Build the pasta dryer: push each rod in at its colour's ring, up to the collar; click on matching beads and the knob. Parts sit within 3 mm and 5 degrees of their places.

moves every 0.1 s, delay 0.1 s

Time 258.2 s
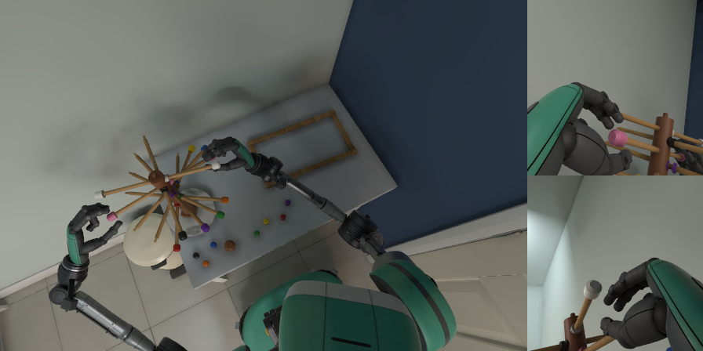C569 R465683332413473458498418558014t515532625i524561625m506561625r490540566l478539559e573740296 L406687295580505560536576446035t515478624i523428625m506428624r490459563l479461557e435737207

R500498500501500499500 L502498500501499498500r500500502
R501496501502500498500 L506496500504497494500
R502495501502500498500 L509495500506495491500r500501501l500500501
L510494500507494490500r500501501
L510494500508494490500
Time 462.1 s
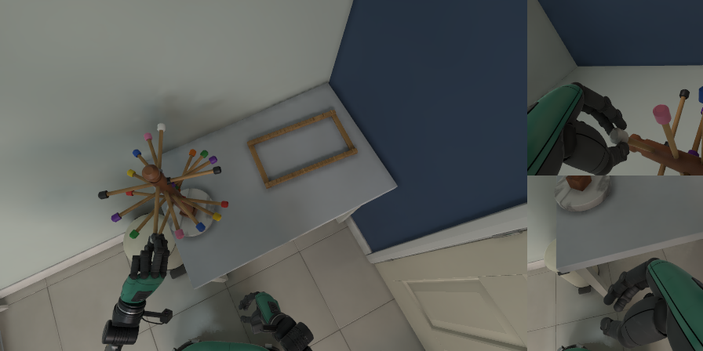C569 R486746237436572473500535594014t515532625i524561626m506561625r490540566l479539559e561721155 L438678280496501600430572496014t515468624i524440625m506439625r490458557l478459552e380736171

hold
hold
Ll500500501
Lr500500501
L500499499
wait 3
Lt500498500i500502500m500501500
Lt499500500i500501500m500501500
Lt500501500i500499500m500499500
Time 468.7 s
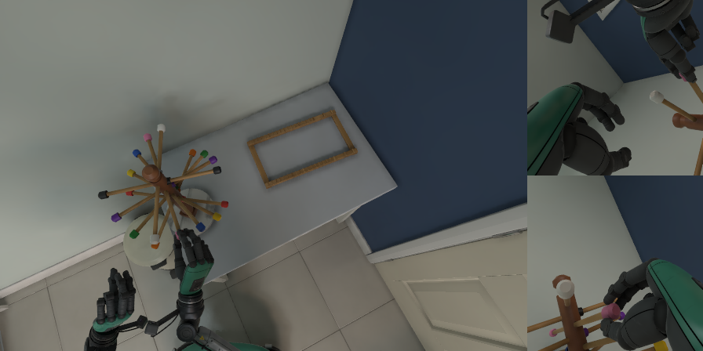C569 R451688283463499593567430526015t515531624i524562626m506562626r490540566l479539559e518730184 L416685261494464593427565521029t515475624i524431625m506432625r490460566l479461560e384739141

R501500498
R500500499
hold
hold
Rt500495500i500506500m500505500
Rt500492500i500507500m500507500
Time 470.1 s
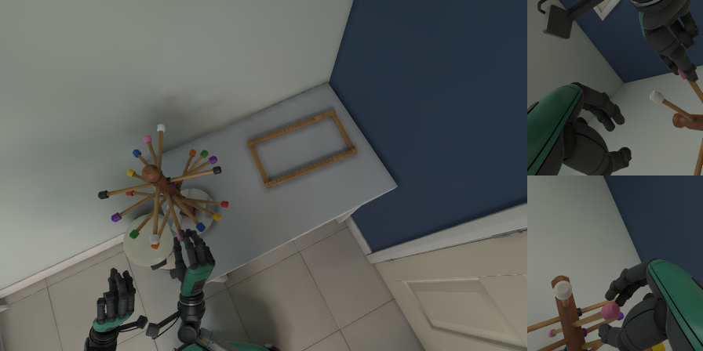C569 R451688282463499593567430526029t515524624i524568626m506569626r490540566l479539559e518730183 L416685261494464593427565521029t515475624i524431625m506432625r490460566l479461560e384739141

R511499480492499503500
R514498480485497508500e512505488
R516499488480496511500e514499497
R517501499478495512500e510497501
R518502510478494512500
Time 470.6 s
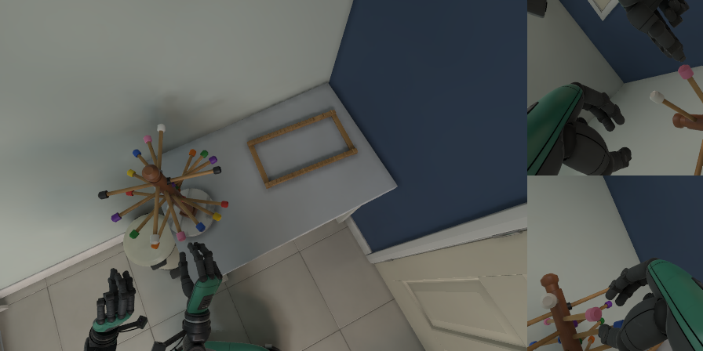C569 R457688274459513590572443541031t515524624i524569626m506570626r490540566l479539559e524732178 L416685261494464593427565521029t515475624i524431625m506432625r490460566l479461560e384739141

R518505516477494512500
R516506520477495513500
R513507521478495513500e498491516
R506509520479496511500e504485522
R499511518482498509500e507481525
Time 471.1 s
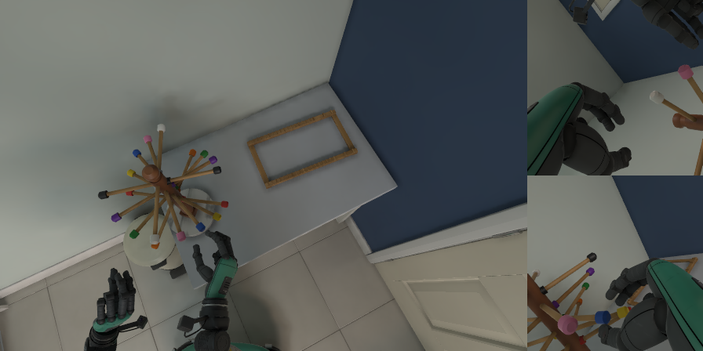C569 R465692281444535575575483564031t515524624i524569626m506570626r490540566l479539559e524730182 L416685261494464593427565521029t515475624i524431625m506432625r490460566l479461560e384739141

R493510515489499505500e506483521
R491508513496500502500e501490513
R491506510
R492505508
R495503504
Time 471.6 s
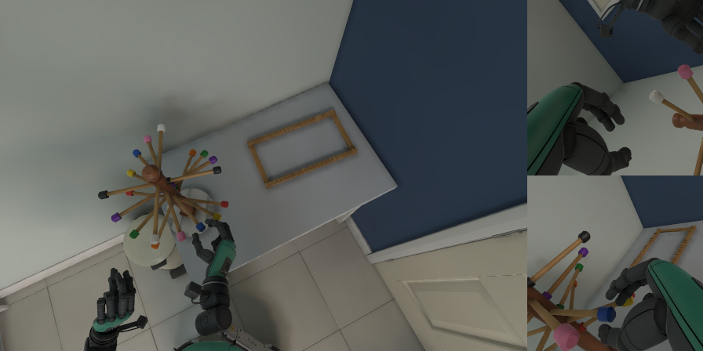C569 R462697289439542567574501567031t515524624i524569626m506570626r490540566l479539559e526723191 L416685261494464593427565521029t515475624i524431625m506432625r490460566l479461560e384739141

hold
hold
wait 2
Rt500505500i500494500m500494500
hold
Rt500505500i500494500m500494500
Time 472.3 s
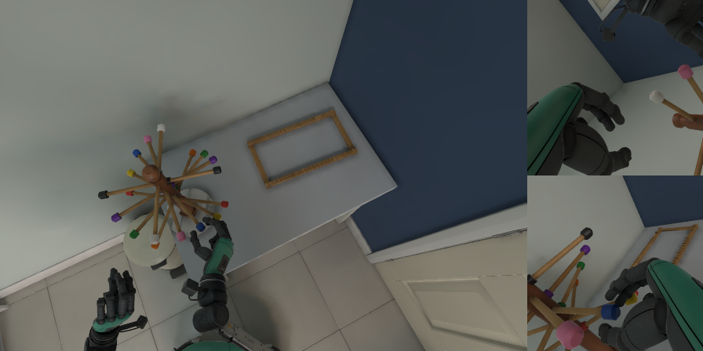C569 R461698290439542567574500567026t515526624i524566626m506567626r490540566l479539559e524723191 L416685261494464593427565521029t515475624i524431625m506432625r490460566l479461560e384739141

Rt500505500m500496500
Rt501504499i499497499m500497499
Rt501513496i499493498m500493497r500500498l500500498
Rt500502499i500498499m500498499r499500500l500500501
Rt500499500m500501500r500500501l500500501
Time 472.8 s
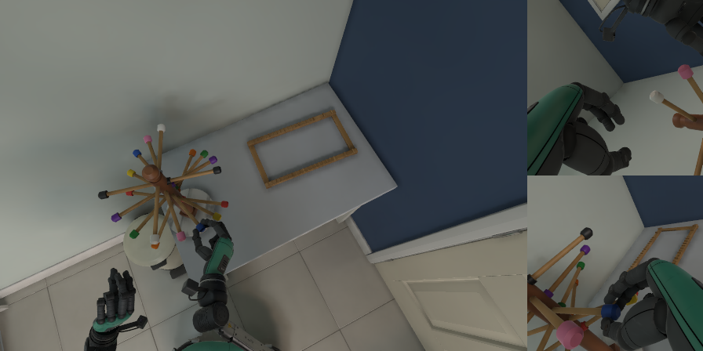C569 R461698290439542567574500567013t515533623i524561625m506560625r490540565l479539558e524723191 L416685261494464593427565521029t515475624i524431625m506432625r490460566l479461560e384739141

Rt500504499i499497499m500498499r500500499l500500501
Rt501512497i499495499m500495498r500500497l500500497
Rt502516495i499493498m500493497l501500497
R501499499i499492497r500500497
R503499499t501512497i498492498r500500497l501501498
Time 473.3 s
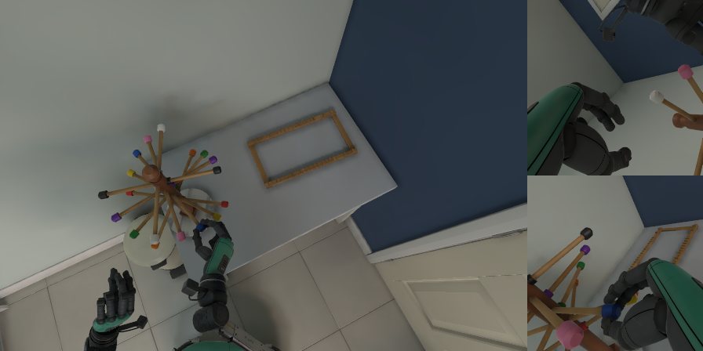C569 R461698290439542567574500567012t515534623i524561625m506560624r490540563l479539557e524723191 L416685261494464593427565521029t515475624i524431625m506432625r490460566l479461560e384739141

R503500498t501510497i498494498m499494498l500500498
R502500498t501509497m499495498r500500497l500500498
R501500499t501507498i499496499m500496499l500500498
Rt500505499i500497499m500497499r500501497l500501498
Rm500498499l500501498
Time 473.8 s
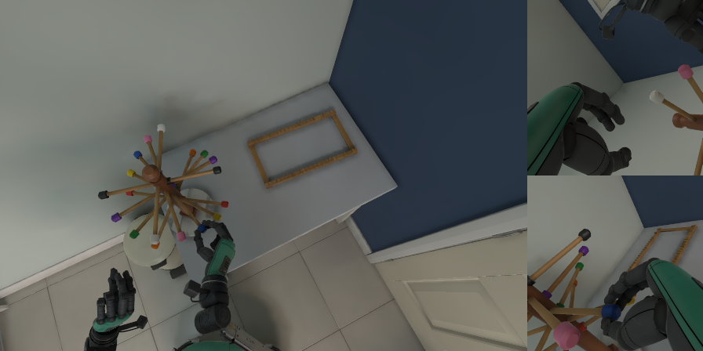C569 R462698289439542567574500567013t515533624i523561625m506560625r490540559l479540554e525724191 L416685261494464593427565521029t515475624i524431625m506432625r490460566l479461560e384739141

Rt500504499i500497499m500498499
Rt500503499i500498499r499502500l500501500
Ri500499500m500499500r500501501l500500501
Rt500502500
Rt500501500i499500500m499500500r500499500l500499500
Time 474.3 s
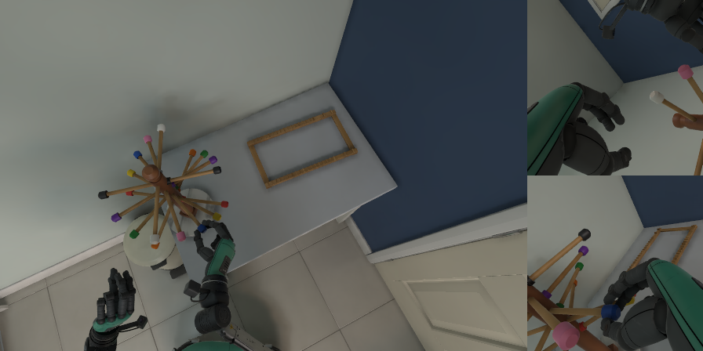C569 R462698290439542567574500567014t515532624i524561625m506561625r490542558l478541553e525724191 L416685261494464593427565521029t515475624i524431625m506432625r490460566l479461560e384739141

Rt500499500i500501500m500501500r500499499l500500499
Rt500499500i500502500m500502500
Rt500498500i500502500m500502500
Rt500497500i500503500m500503500
Rt500495500i500505500m500506500r500500502l500500502
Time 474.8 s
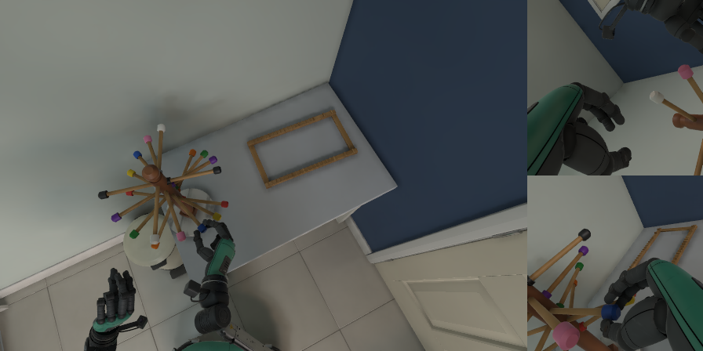C569 R462698290439542567574500567017t515530624i524563625m506562625r490541557l478541552e525724191 L416685261494464593427565521029t515475624i524431625m506432625r490460566l479461560e384739141

Rl500500503
Ri500503500r500499506l501499503
Rl500500502
Rt500499500r500499503l501498503
Rr500500502
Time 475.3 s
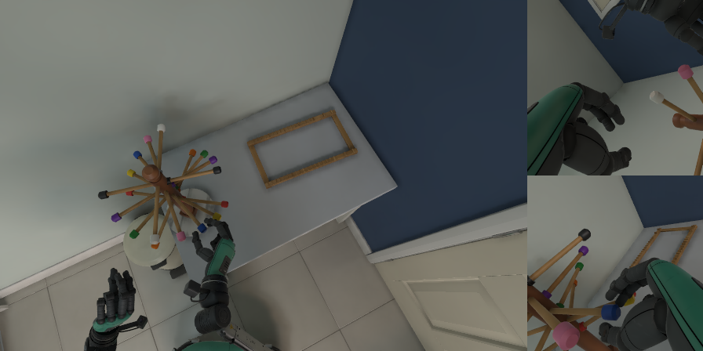C569 R462698290439542567574500567028t515525624i524568625m506568625r490540564l478540556e525724191 L416685261494464593427565521029t515475624i524431625m506432625r490460566l479461560e384739141

Rr500500502l501499503
hold
Rr500501501
R503498497t500499500i500501500m500501500
R507495493
R516493489500497499500
R527492487499491496500
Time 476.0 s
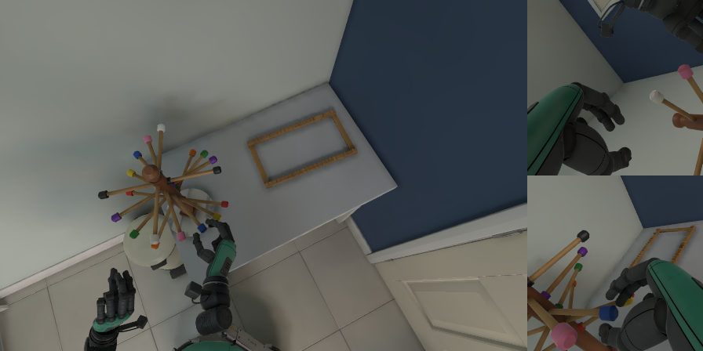C569 R463697288439542567574500567030t514524624i524569625m506569625r490540566l479539559e526724190 L416685261494464593427565521029t515475624i524431625m506432625r490460566l479461560e384739141

R534499495498484496500
R534511511498479497500e549485489
R530522526498476500500e542480494
R524527536499476502500
R516529541500477503500
